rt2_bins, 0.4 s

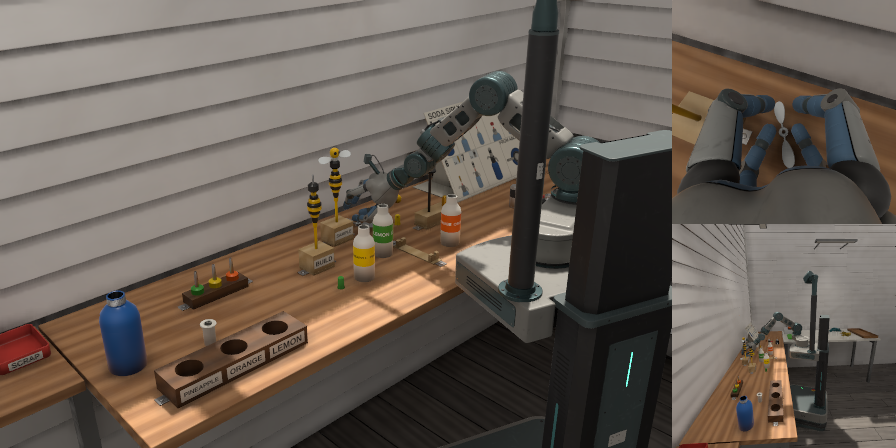R 648 224 54, 59 48 -65, 9 -84 -54, 40, tips 0 -30 158, 29 0 157, 0 29 158, -30 0 157. Base. Camera -1090 977 859, 85 -34 -41, -38 -92 -3

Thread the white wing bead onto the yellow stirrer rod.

0 127 128 112 128 128 128 191 128 128 128 128 128 128 128 128 128 128 128 128 128 128 128
